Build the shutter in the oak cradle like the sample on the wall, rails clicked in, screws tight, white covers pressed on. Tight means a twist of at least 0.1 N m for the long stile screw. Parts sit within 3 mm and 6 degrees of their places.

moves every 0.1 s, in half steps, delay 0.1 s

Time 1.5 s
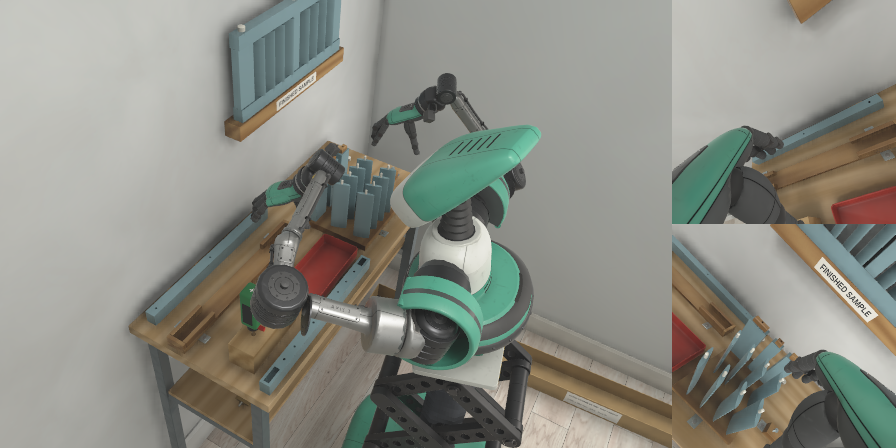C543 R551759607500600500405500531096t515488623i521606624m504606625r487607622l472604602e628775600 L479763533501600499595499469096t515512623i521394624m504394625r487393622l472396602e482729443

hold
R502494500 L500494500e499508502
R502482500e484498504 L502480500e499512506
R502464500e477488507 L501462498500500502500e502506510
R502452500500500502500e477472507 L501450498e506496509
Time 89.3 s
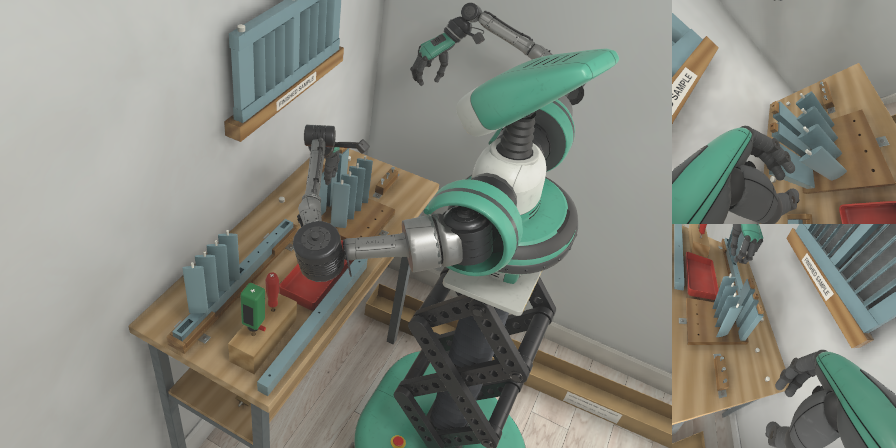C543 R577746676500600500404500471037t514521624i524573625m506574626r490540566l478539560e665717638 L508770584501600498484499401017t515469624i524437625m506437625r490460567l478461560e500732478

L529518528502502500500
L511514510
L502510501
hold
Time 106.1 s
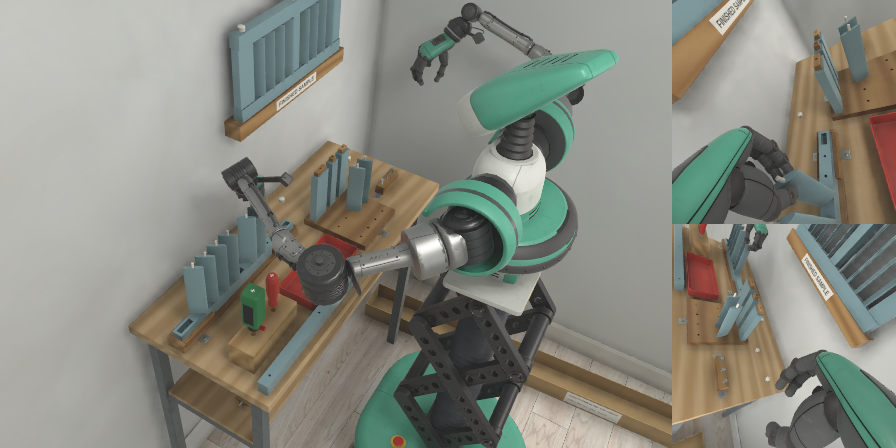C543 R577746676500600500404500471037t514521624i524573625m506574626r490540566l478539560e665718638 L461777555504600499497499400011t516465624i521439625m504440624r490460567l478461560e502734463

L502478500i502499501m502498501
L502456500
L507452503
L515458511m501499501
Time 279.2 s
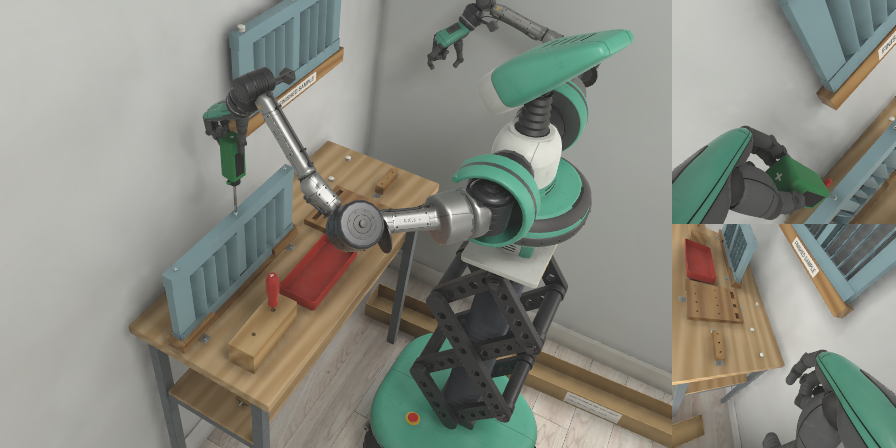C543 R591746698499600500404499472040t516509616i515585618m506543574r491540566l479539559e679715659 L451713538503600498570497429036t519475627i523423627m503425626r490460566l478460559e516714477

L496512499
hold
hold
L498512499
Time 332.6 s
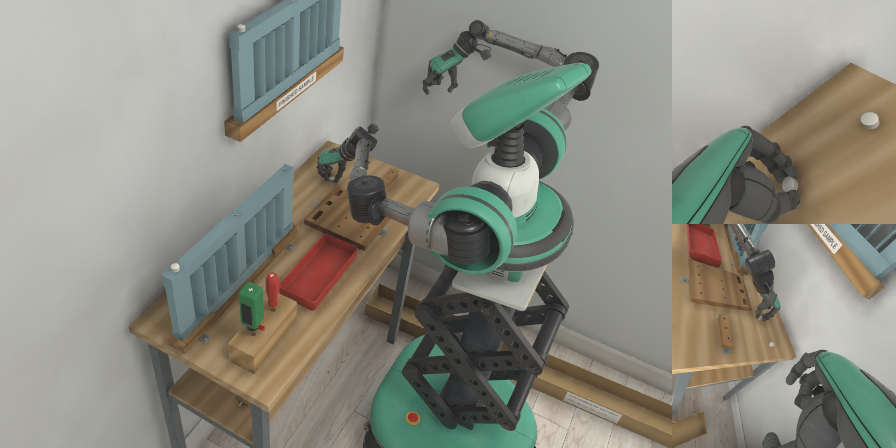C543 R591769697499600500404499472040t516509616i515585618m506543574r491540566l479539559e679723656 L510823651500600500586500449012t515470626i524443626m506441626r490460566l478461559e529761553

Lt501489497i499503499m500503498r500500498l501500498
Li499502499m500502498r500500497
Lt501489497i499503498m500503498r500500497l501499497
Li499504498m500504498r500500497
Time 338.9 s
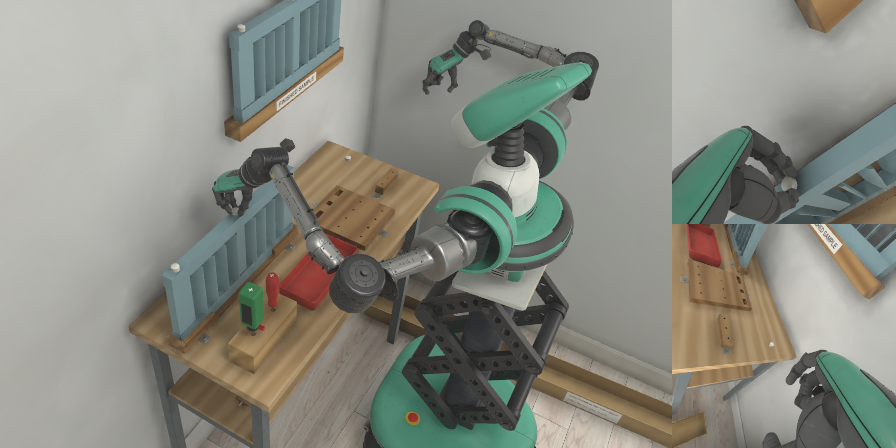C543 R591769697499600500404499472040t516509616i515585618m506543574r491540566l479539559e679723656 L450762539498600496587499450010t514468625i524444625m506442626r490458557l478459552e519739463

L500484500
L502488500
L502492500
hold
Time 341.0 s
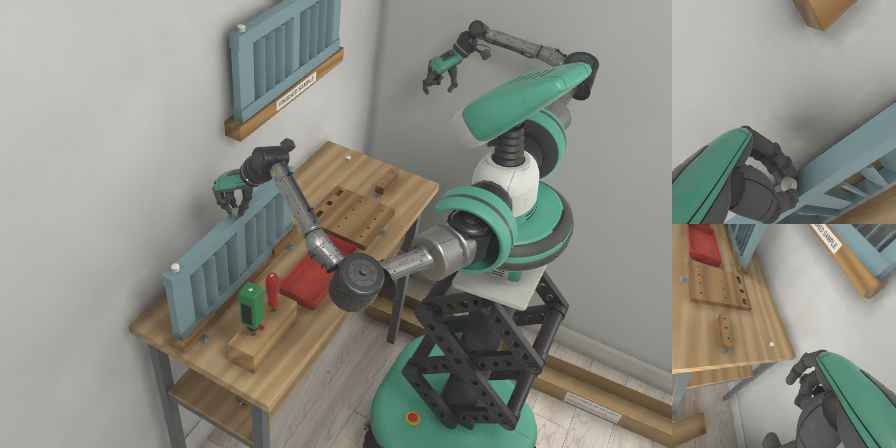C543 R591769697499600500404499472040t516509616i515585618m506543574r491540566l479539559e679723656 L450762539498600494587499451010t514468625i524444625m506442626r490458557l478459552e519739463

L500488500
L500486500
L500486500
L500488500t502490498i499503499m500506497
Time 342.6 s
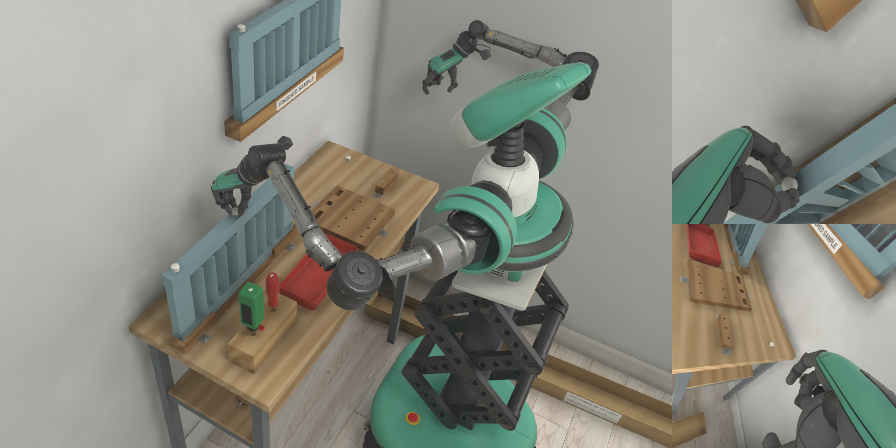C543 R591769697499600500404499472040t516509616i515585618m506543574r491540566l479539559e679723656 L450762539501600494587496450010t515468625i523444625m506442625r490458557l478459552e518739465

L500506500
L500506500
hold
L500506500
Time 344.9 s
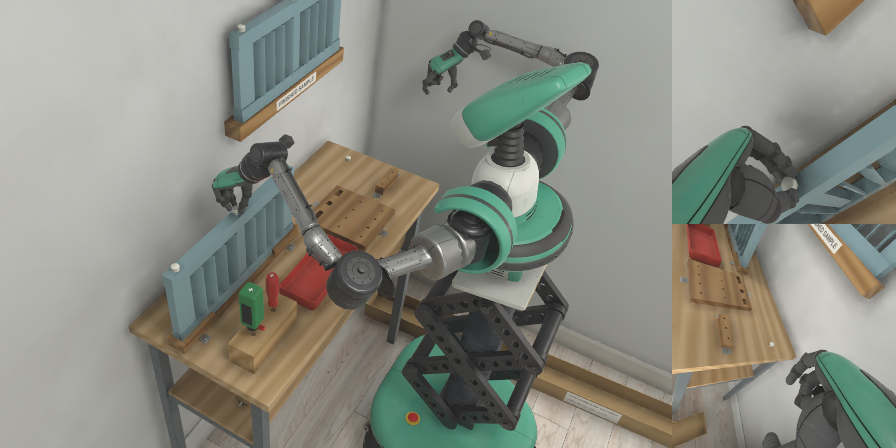C543 R591769698499600500404499472040t516509616i515585618m506543574r491540566l479539559e679723656 L450761539500600493587497450010t514468625i523444625m506442625r490458557l478459552e518739465

L500508498
L500506500
L500506500500500502500
L500506500
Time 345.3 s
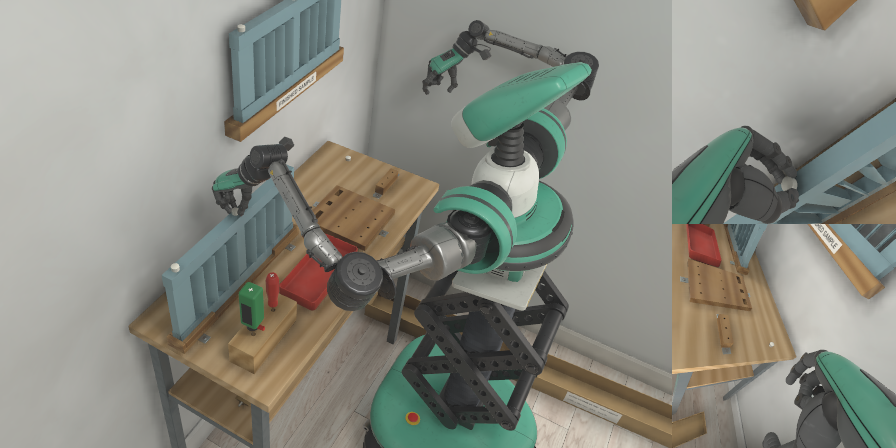C543 R591769697499600500404499472040t516509616i515585618m506543574r491540566l479539559e679723656 L450762539499600493587497451010t514468625i523444625m506442625r490458557l478459552e518739464

L500506500
L500506500
hold
L500506500
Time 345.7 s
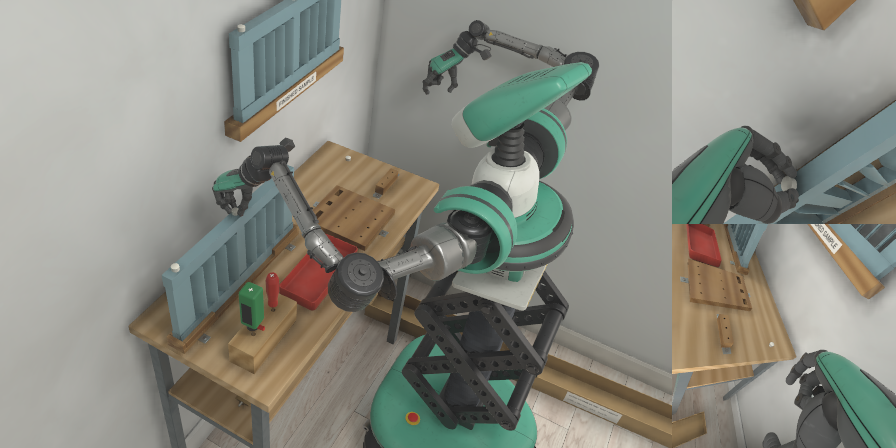C543 R591769697499600500404499472040t516509616i515585618m506543574r491540566l479539559e679723656 L450762539498600493587498451010t514468625i523444625m506442625r490458557l478459552e518740464

hold
hold
L500498500
L500490500
L500486500
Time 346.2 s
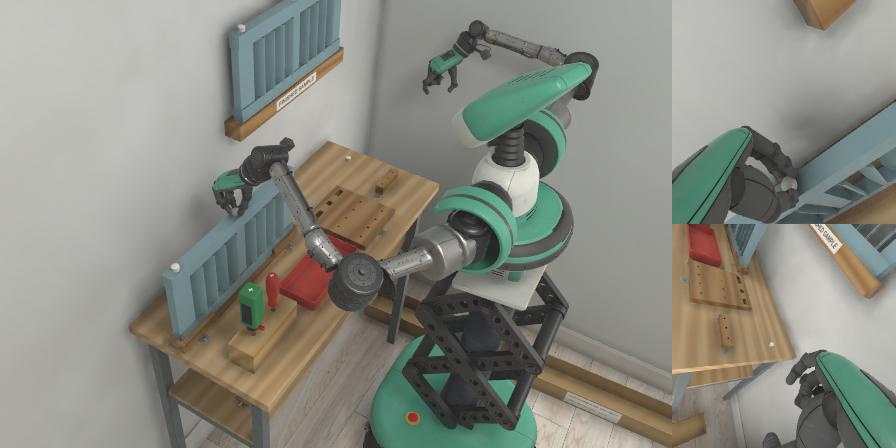C543 R591769697499600500404499472040t516509616i515585618m506543574r491540566l479539559e679723656 L450762539499600493587498451010t514468625i523444625m506442625r490458557l478459552e518740464

L500484500
L502488500e499490502
hold
L500496500
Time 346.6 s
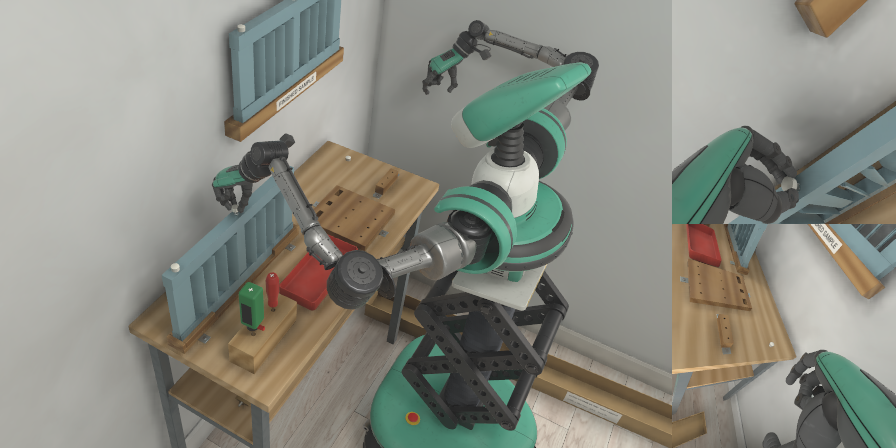C543 R591769698499600500404499472040t516509616i515585618m506543574r491540566l479539559e679723656 L450759539499600493587498450010t514468625i523444625m506442625r490458557l478459552e518738465

hold
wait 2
L500504500
L500508498
L500510498
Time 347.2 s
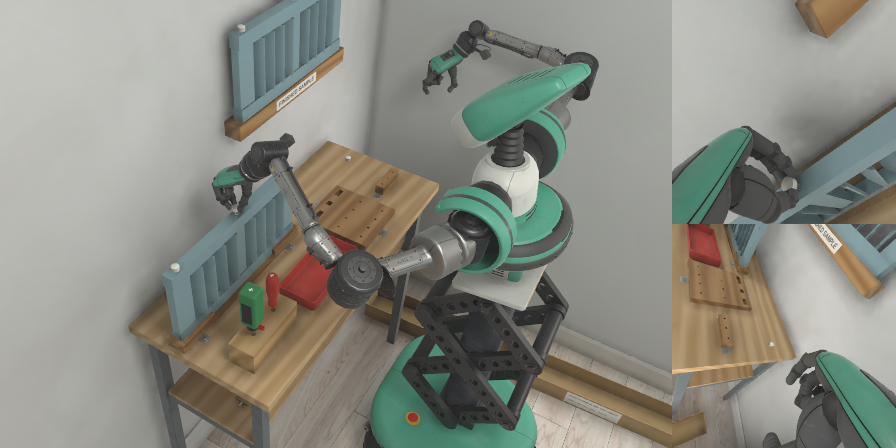C543 R591769698499600500404499472040t516509616i515585618m506543574r491540566l479539559e679723656 L450760539499600493587498450010t514468625i523444625m506442625r490458557l478459552e518738465

L502508500500502502500
L502508500
L500506500
L500506500
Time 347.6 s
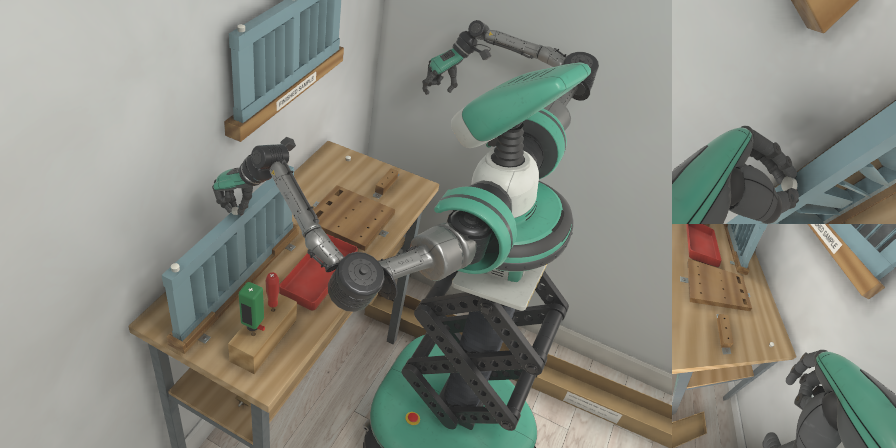C543 R591769697499600500404499472040t516509616i515585618m506543574r491540566l479539559e679723656 L450761539498600493586498450010t514468625i523444625m506442625r490458557l478459552e519739464

L500506500
L500506500
L500506500
hold
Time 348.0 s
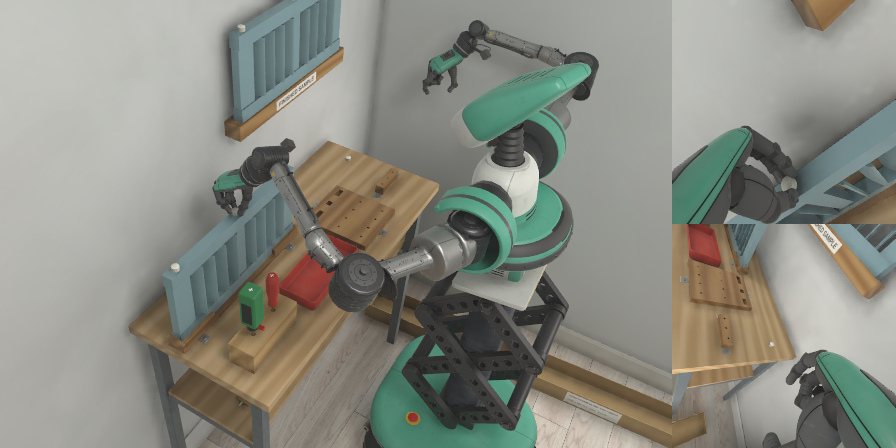C543 R591769697499600500404499472040t516509616i515585618m506543574r491540566l479539559e679723656 L450762539498600493586499450010t514468625i523444625m506442625r490458557l478459552e519739463

hold
L500496500
L500490500
L500486500
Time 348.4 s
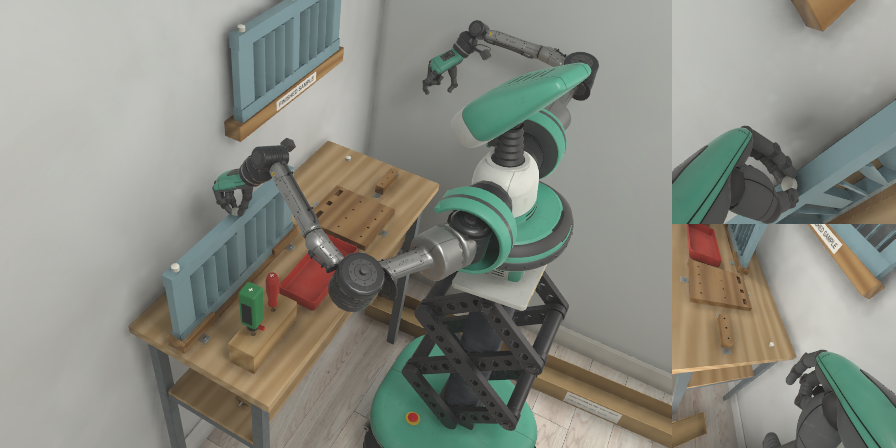C543 R591769697499600500404499472040t516509616i515585618m506543574r491540566l479539559e679723656 L450762539498600493586498450010t514468625i523444625m506442625r490458557l478459552e519739464

L500484500
L502488500
L500492500
L500496500
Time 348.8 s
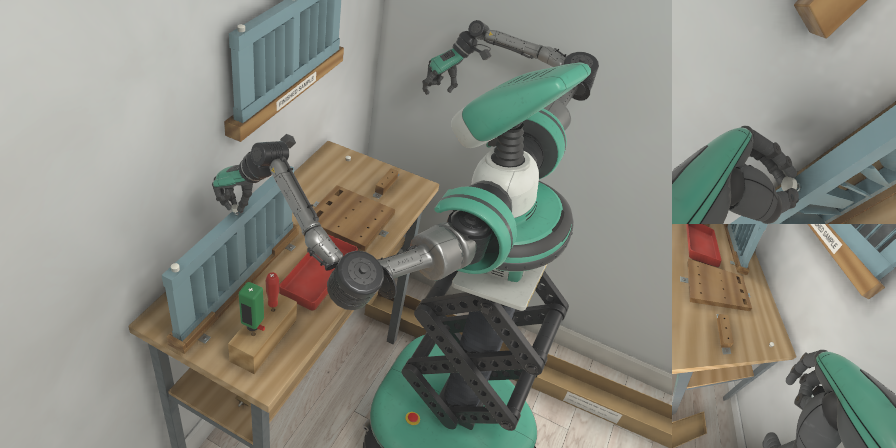C543 R591769698499600500404499472040t516509616i515585618m506543574r491540566l479539559e679723656 L450759539498600493586498450010t514468625i523444625m506442625r490458557l478459552e518738464

hold
hold
L502504500504498499500
L501508498508498498500
L500510498508498498500
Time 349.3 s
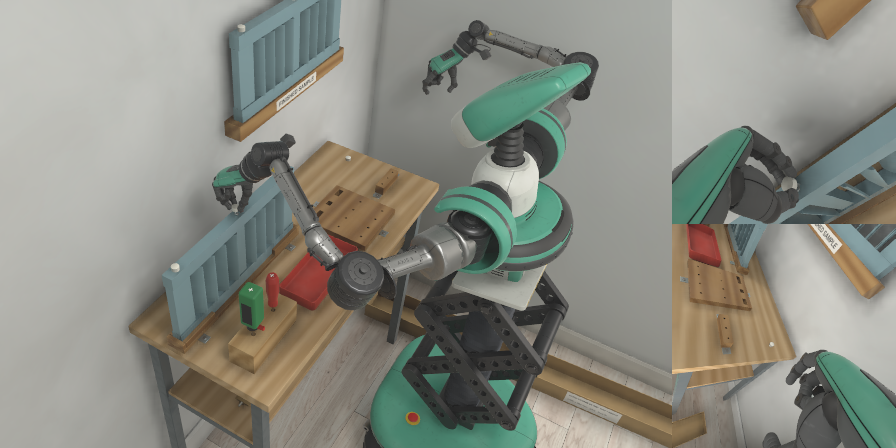C543 R591769698499600500404499472040t516509616i515585618m506543574r491540566l479539559e679723656 L450759539498600495587499450010t514468625i523444625m506442625r490458557l478459552e518738464

L500510500506500499500
L500508500
L500506500
L502506500
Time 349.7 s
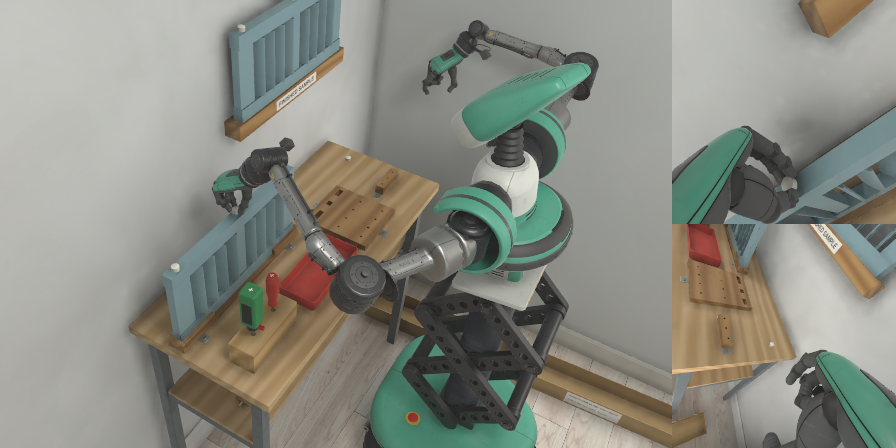C543 R591769697499600500404499472040t516509616i515585618m506543574r491540566l479539559e679723656 L450761539499600498587500450010t514468625i523444625m506442625r490458557l478459552e519739462

L502506500
L500506498t502491497
hold
hold
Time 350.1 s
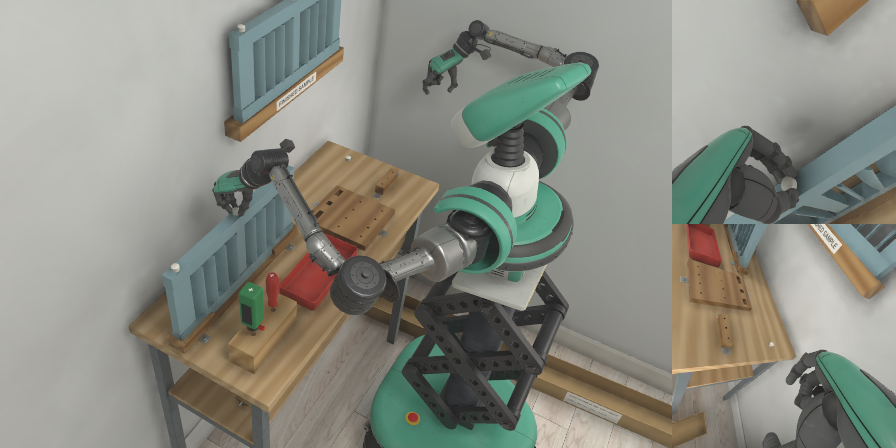C543 R591769698499600500404499472040t516509616i515585618m506543574r491540566l479539559e679723656 L450762539499600498587500450010t515468625i523444625m506442625r490458557l478459552e520740462

L500504500
hold
hold
L500502500t500496500i500502500m500503499
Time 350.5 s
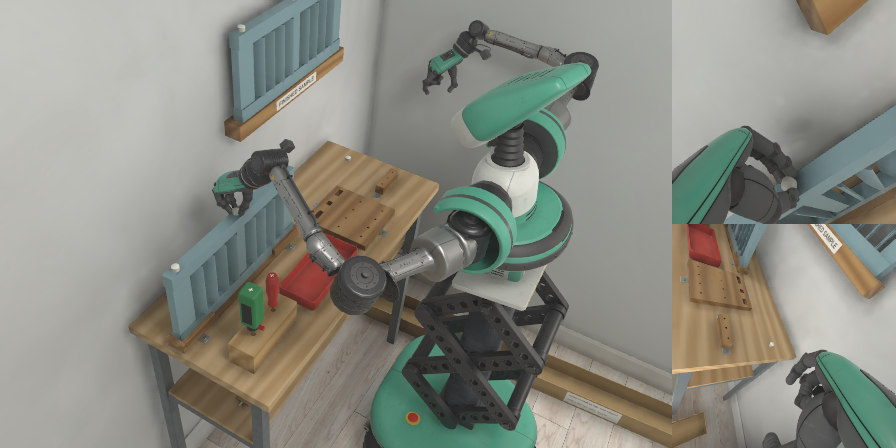C543 R591769698499600500404499472040t516509616i515585618m506543574r491540566l479539559e679723656 L450762539499600498587500451010t515468624i523444625m506442625r490458557l478459552e520740462

Lt500501500i500501500m500501500
L500500500i500499500m500499500
Lt500501500i500498500m500498500
Lt500501500i500497500m500497500
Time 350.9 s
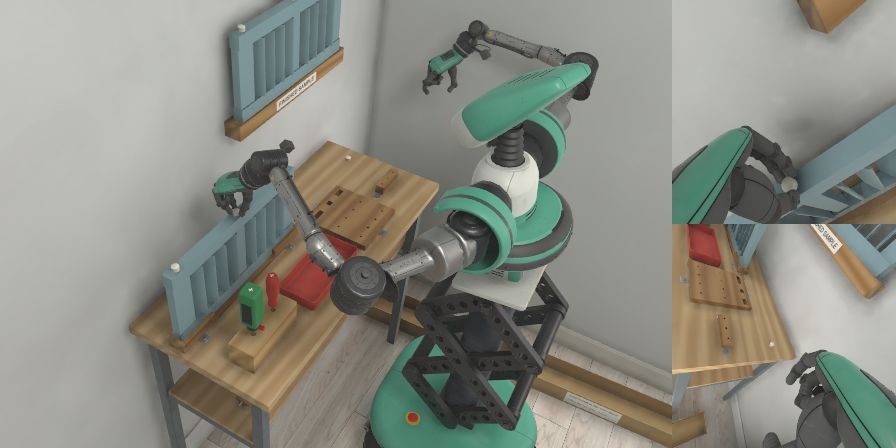C543 R591769697499600500404499472040t516509616i515585618m506543574r491540566l479539559e679723656 L450762539499600498587500450013t515470625i524443626m506441625r490458557l478459552e520740462

Lt500502500i500497500m500497500
Lt500504500i500492500m500494500r500501502l500501502
L500498500t500502500r500501504l501503503
L500488500l501502503
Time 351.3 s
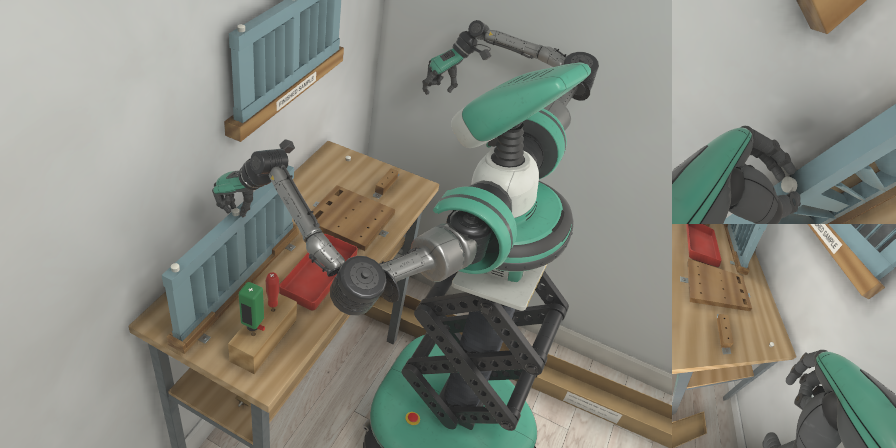C543 R591769698499600500404499472040t516509616i515585618m506543574r491540566l479539559e679723656 L450762539499600498587500450022t515473625i524437626m506436625r490459559l478459553e520740462

L500478500l501501503
L497476503r500500502l500500502
L491482504m501500500l500500502
L481490508501500498500r500500502l500500502
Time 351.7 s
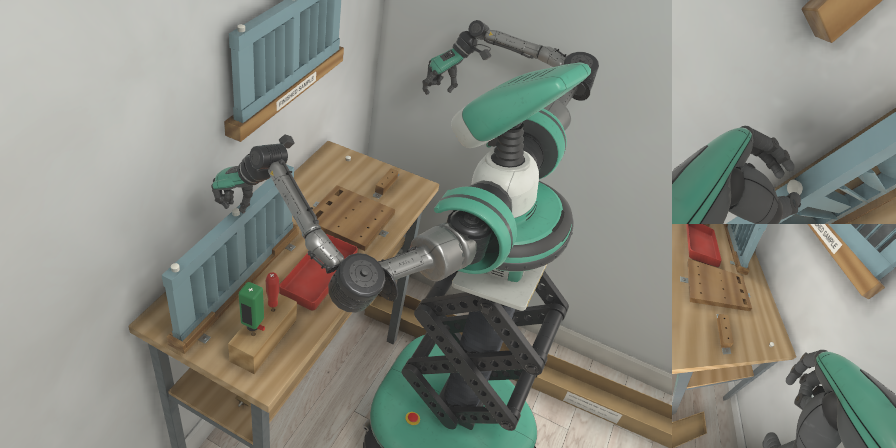C543 R591769697499600500404499472040t516509616i515585618m506543574r491540566l479539559e679723656 L450759539499600498587500451024t515473625i524434626m506434625r490459562l479461557e519739463

L478496509r500500502
L485498506501500498500r500500502l500500502
Lr500500502
L500500500
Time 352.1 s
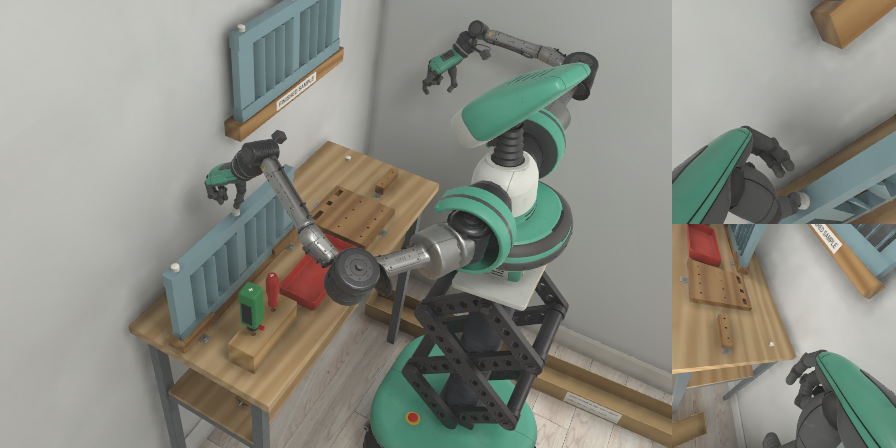C543 R590769698499600500404499472040t516509616i515585618m506543574r491540566l479539559e679723656 L446758541501600499587499451024t515473625i524434626m507434625r490459565l479461559e517739467

Lr500501501
hold
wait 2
L500498498
hold
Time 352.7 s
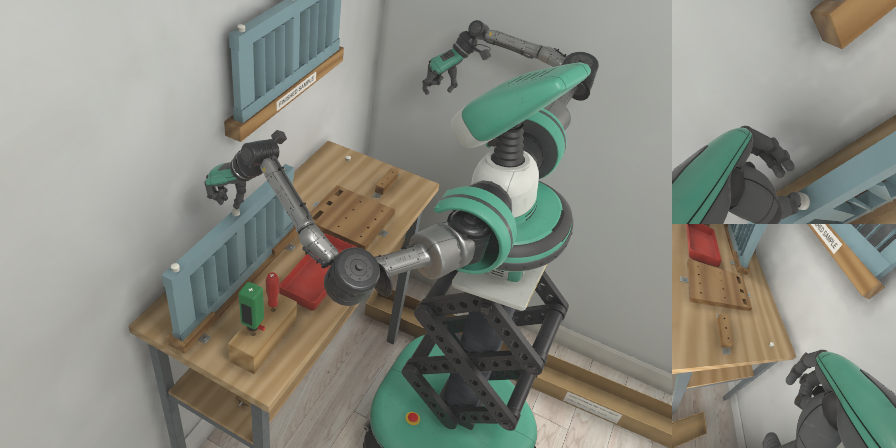C543 R591769698499600500404499472040t516509616i515585618m506543574r491540566l479539559e679723656 L446758541501600499587499450024t515473625i524434626m507434625r490460566l478461560e517739467

hold
L500500500
hold
L498502500
L496504501
L496508501
L498512500
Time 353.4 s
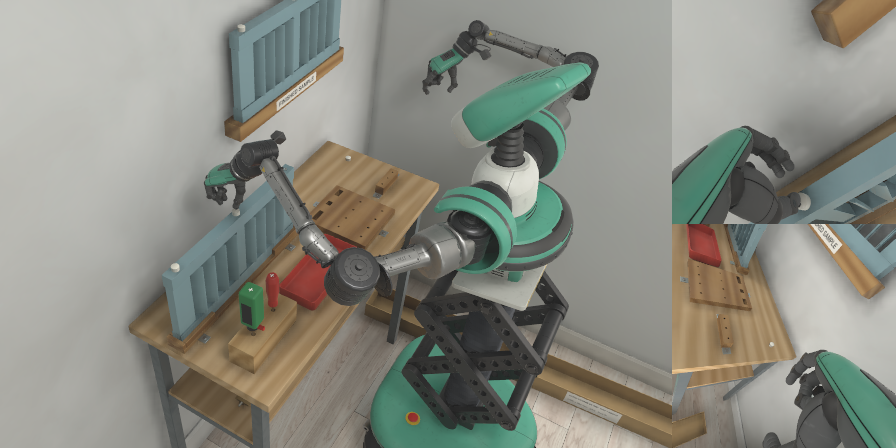C543 R591769697499600500404499472040t516509616i515585618m506543574r491540566l479539559e679723656 L446758541501600499587499450024t515473625i524434626m507434625r490460566l478461560e517739467

L500516500
L502522500
L500530500500500498500
L498538499t501501500
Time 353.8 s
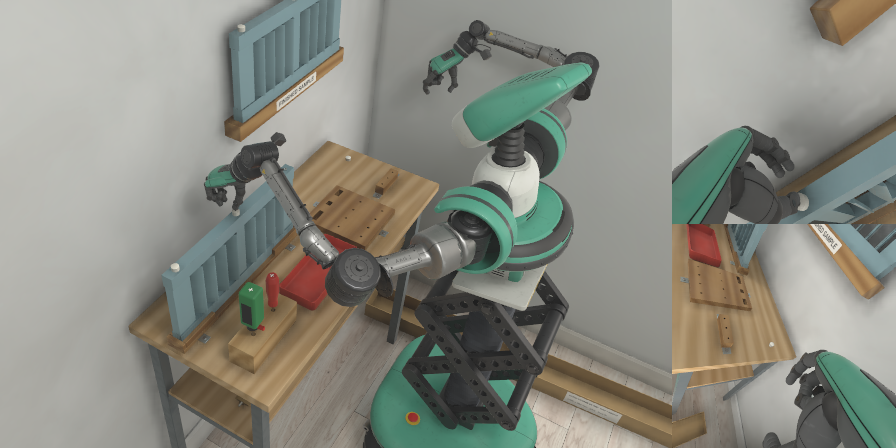C543 R591769697499600500404499472040t516509616i515585618m506543574r491540566l479539559e679723656 L446759541500600500587500450023t514472624i524434626m507434625r490460566l478461560e517739467

L496540499
Lt502503501
L494530499
L494518501t503505502
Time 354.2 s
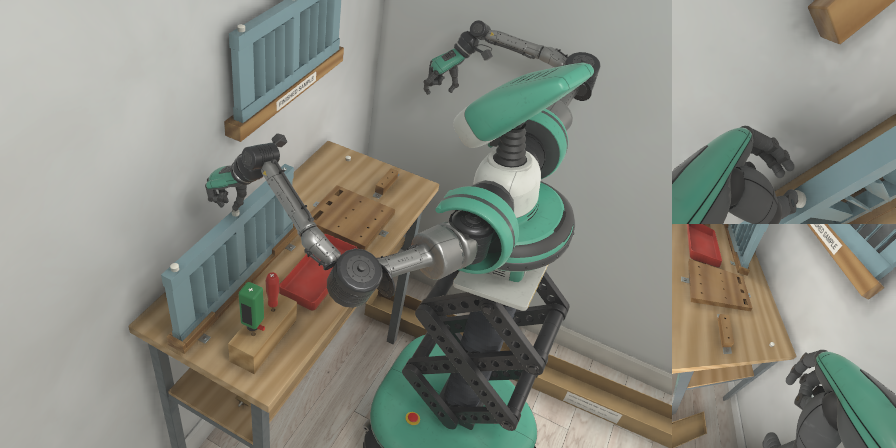C543 R592769697499600500404499472040t516509616i515585618m506543574r491540566l479539559e679723656 L447760541501600500587499450021t514470623i524434626m507434625r490460566l478461560e517740466

L494504501t503506502e501492498
L494492501t503505502
L498484500
L502482500
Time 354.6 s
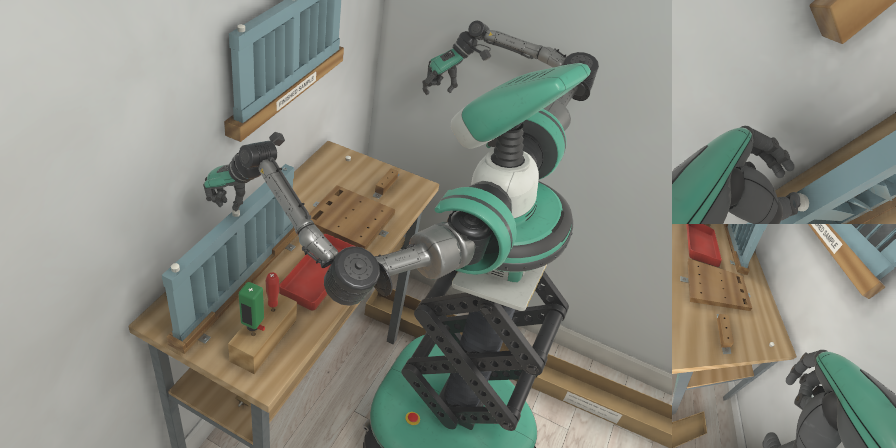C543 R590769697499600500404499472040t516509616i515585618m506543574r491540566l479539559e679724656 L446760541502600499587498450025t515474625i524434626m507434625r490460566l478461560e516738467

Lt499498500
L502496500t499497499
Lt499498499
hold
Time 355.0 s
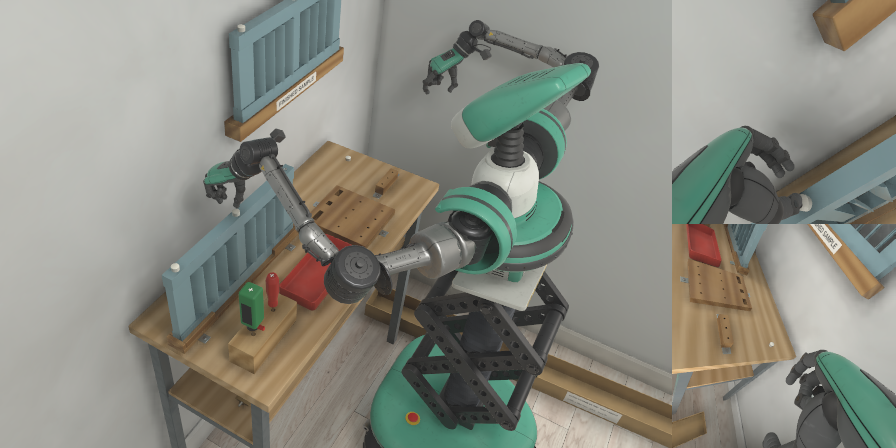C543 R591769698499600500404499472040t516509616i515585618m506543574r491540566l479539559e679723655 L446757541501600499587498450025t516474625i524434626m507434625r490460566l478461560e516738467

hold
Ri500501501m500500501
Rt500496504i501506505m500501512
Rt502489507i504513507m499512533
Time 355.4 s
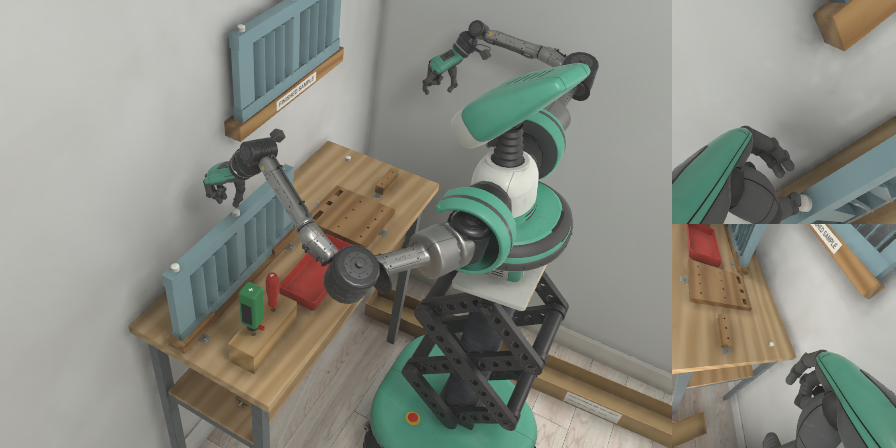C543 R591769698499600500404499472041t516508617i515586619m506543575r491540566l479539559e679723655 L446757541501600499587498450024t516473624i524434626m507434625r490460566l478461560e516738467

Rt500484506i505517505m499542546
Rt499485502i506513501m501555534
Rt499491500i505505499m501543515
Rm501525502
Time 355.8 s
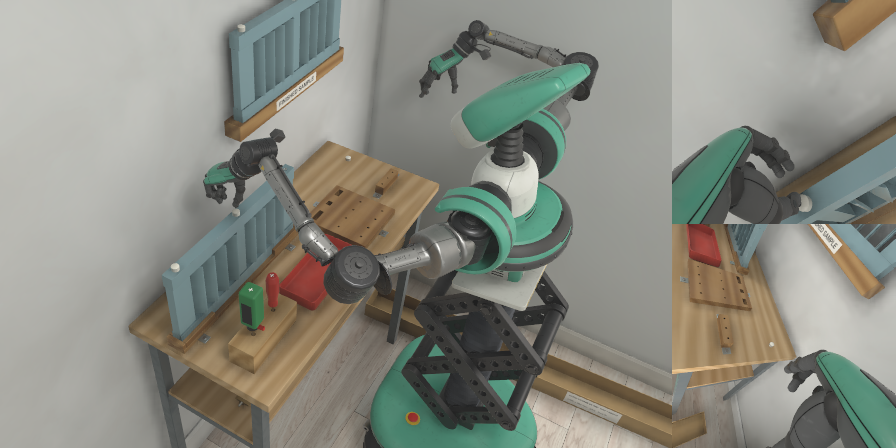C543 R591769698499600500404499472092t515490623i521605624m506590625r491540566l479539559e679723655 L446757541501600499587498450024t516473624i524434626m507434625r490460566l478461560e516738467

hold
hold
hold
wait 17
L506490488
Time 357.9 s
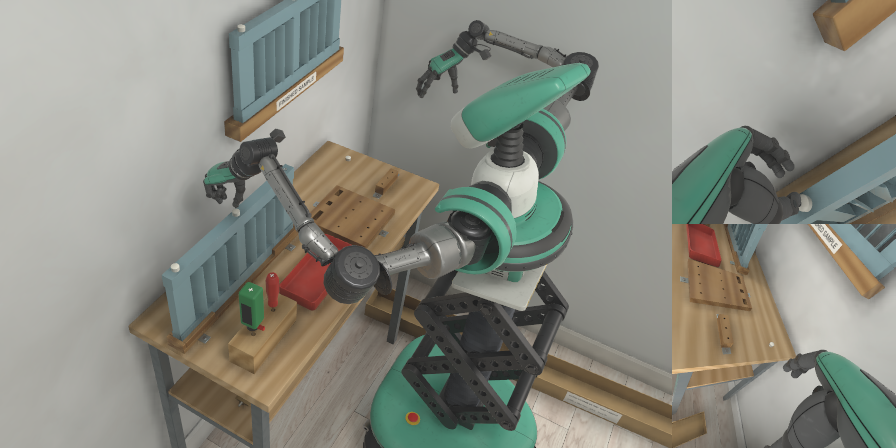C543 R591769698499600500404499472096t516488623i523605624m506606626r491540566l479539559e679723655 L446757541501600499587498450024t516473624i524434626m507434625r490460566l478461560e516738467

L514480474
L528476446
L541480422
L549482404
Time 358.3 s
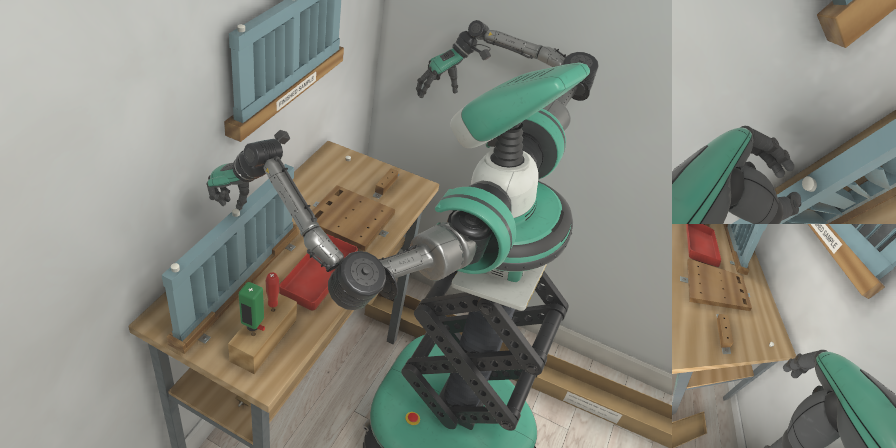C543 R591769698499600500404499472096t516488623i523605624m506606626r491540566l479539559e679723655 L450754534501600499587499451024t516473624i524434626m507434625r490460566l478461560e519737463

L553484401
L553486401
L551488402
L551486402500502498500
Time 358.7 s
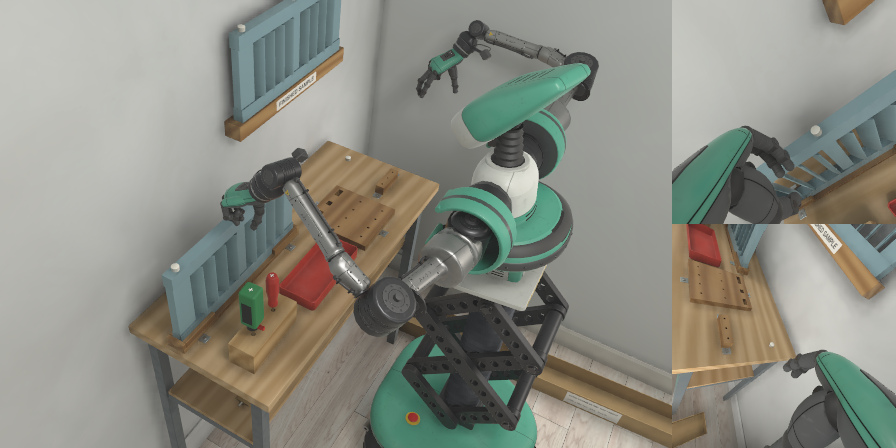C543 R591769697499600500404499472096t516488623i523605624m506606626r491540566l479539559e679723655 L460751513501600500587499451024t516473624i524434626m507434625r490460566l478461560e532738448

L549486404
L543488420
L531490441
L515494470
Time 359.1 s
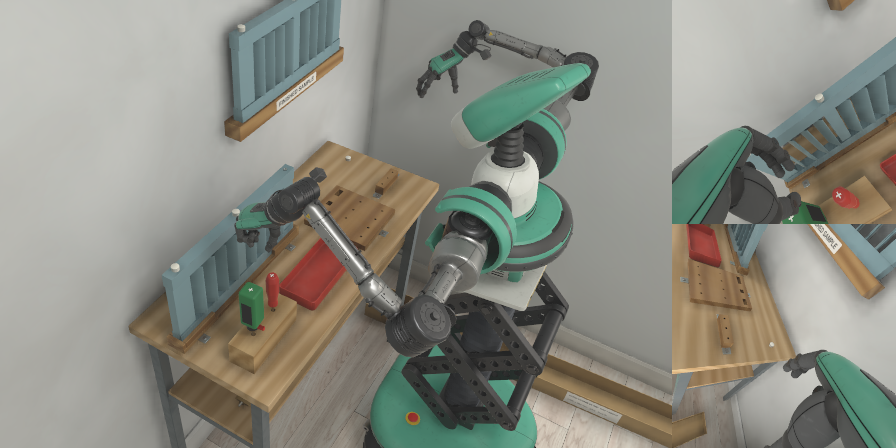C543 R591769697499600500404499472096t516488623i523605624m506606626r491540566l479539559e679723656 L470748495501600500587499450024t516473624i524434626m507434625r490460566l478461560e547739438

L504498491
hold
hold
hold
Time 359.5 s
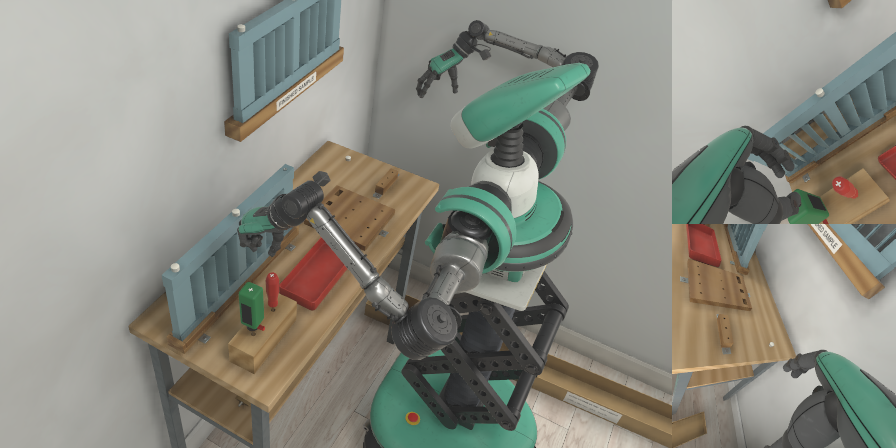C543 R591769698499600500404499472096t516488623i523605624m506606626r491540566l479539559e679723655 L471747493502600500586498450024t516473624i524434626m507434625r490460566l478461560e550739437

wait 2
R496498499500498502500
R479490497501498512500
R453476493500496527500
R427460486502496543500e499510504
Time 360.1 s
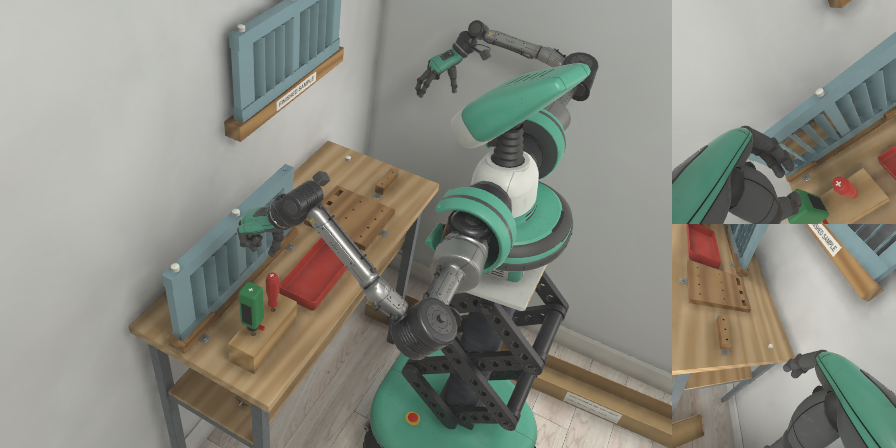C543 R589768697496600500404496471096t516488623i523605624m506606626r491540566l479539559e678724656 L471747493502600500586498450024t516473624i524434626m507434625r490460566l478461560e550739437

R408440483503498557500e499512504
R395416483502502569500e499518506
R392394488502508578500e496524509 Le498504500
R401378497500516578500e494526510
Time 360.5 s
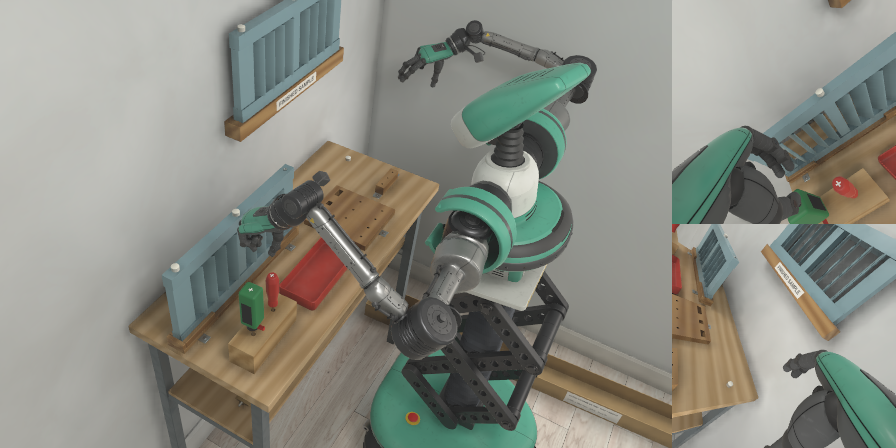C543 R570756694459591501413461470096t516488623i524605624m506606626r491540566l479539559e678727657 L471748493502600500586498450024t516473624i524434626m507434625r490460566l478461560e550739437

R415374506497524575500e494528510
R432378516491532568500e492526510
R451392526487536559500e490524511
R466416531484538545500
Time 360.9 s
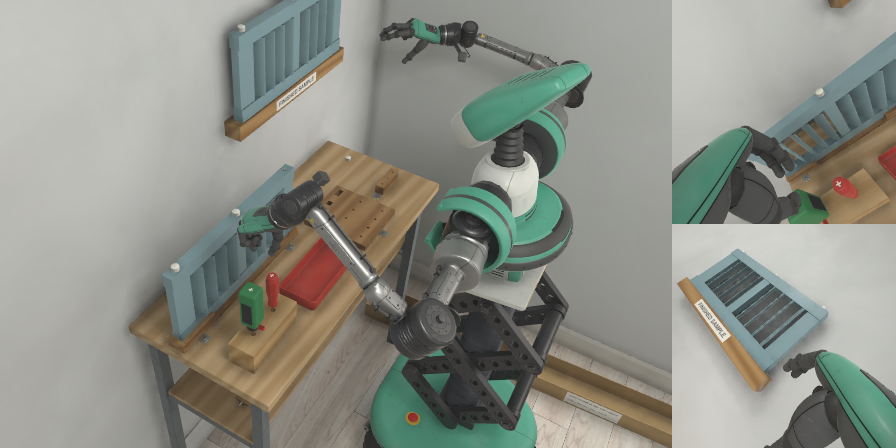C543 R550729695420559510440422484096t516488623i524605624m506606626r491540566l479539559e676732659 L471747493502600500586498450024t516473624i524434626m507434625r490460566l478461560e550740437

R474438529481536531500
R481460525480532519500
R488476519482524510500
R493486512487518505500e492508508
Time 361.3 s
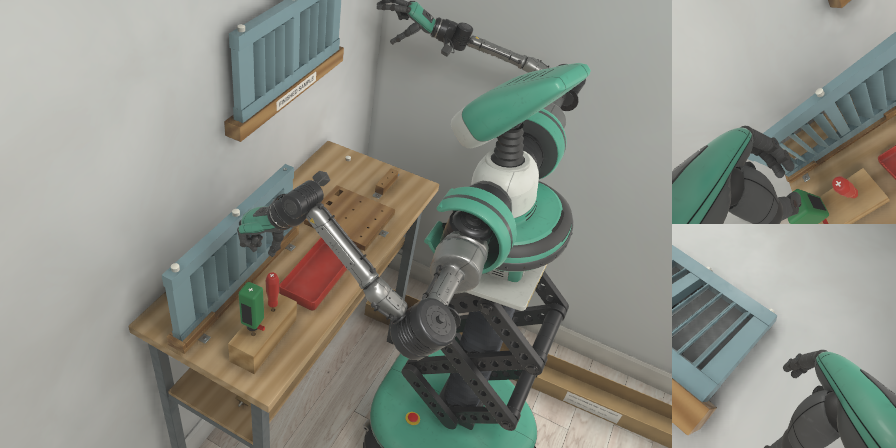C543 R544715702413542524459409508096t516488623i524605624m506606626r491540566l479539559e674736662 L471747493502600500586498450024t516473624i524434626m507434625r490460566l478461560e550740437

R496494507492512502500
hold
hold
hold
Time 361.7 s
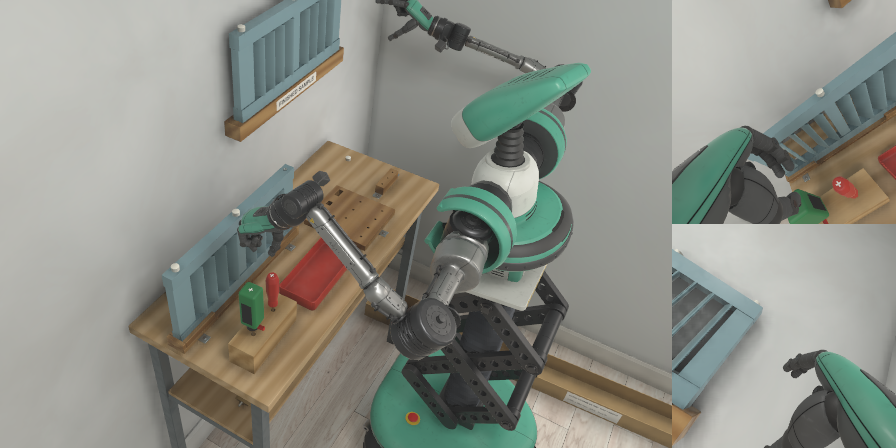C543 R543714704414542529461409517096t516488623i524605624m506606626r491540566l479539559e672737662 L471747493502600500586498450024t516473624i524434626m507434625r490460566l478461560e550740437

hold
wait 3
R498498500498502500500
R497500503492508500500
R495504505487512497500
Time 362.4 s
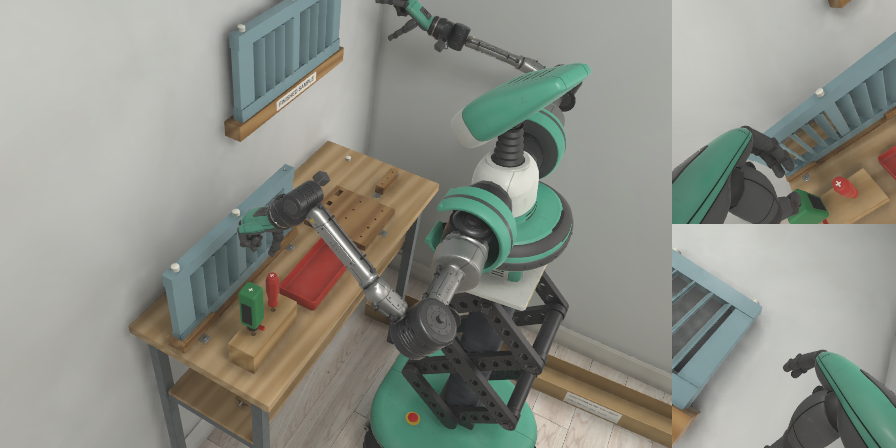C543 R543713704414542530462410519096t516488623i524605624m506606626r491540566l479539559e672737663 L471747493502600500586498450024t516473624i524434626m507434625r490460566l478461560e550740437

R493512504482516492500
R489522496476518485500
R488538484472518478500
R488554466469512466500
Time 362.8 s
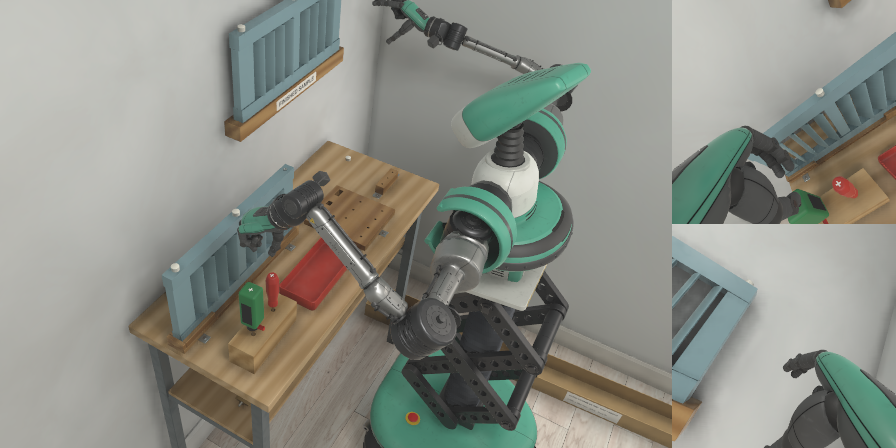C543 R541718704422553532458417537096t516488623i524605624m506606626r491540566l479539559e670738664 L471747493502600500586498450024t516473624i524434626m507434625r490460566l478461560e550740437

R494568446469506454500
R500578422471496445500e470508513
R512582403475486438500
R526576391479476435500
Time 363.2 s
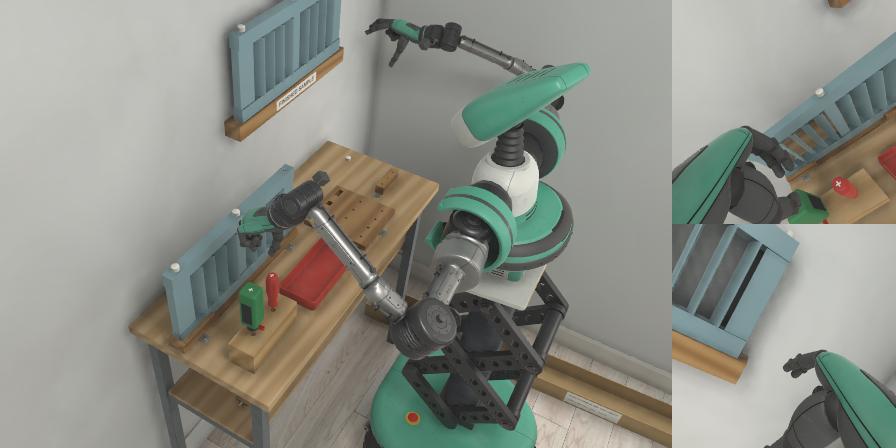C543 R542734690446582519435444552096t516488623i524605624m506606626r491540566l479539559e664740667 L471747493502600500586498450024t516473624i524434626m507434625r490460566l478461560e550739437

R537568387483468436500
R543554395486466442500
R547540411490468449500
R544526432495472460500e485486506
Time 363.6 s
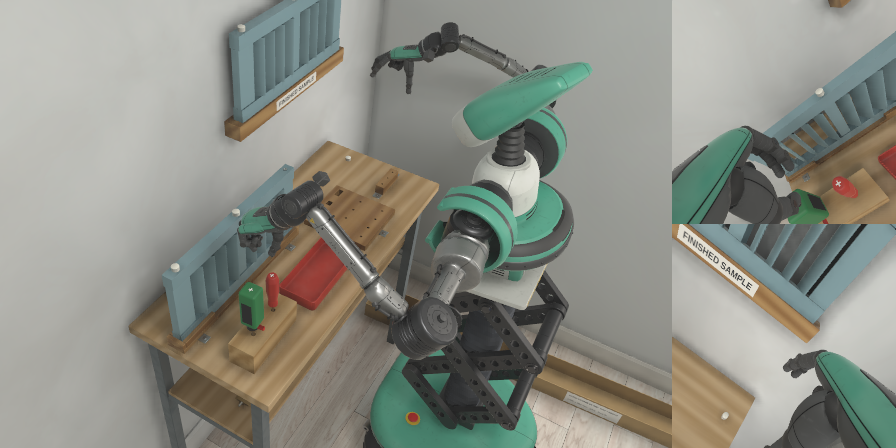C543 R551748667484599502409484538096t516488623i524605624m506606626r491540566l479539559e658742669 L471748493502600500587498450024t516473624i524434626m507434625r490460566l478461560e550739437

R531514456498480474500e502470500 Le500500502
R518506479497490486500
hold
hold
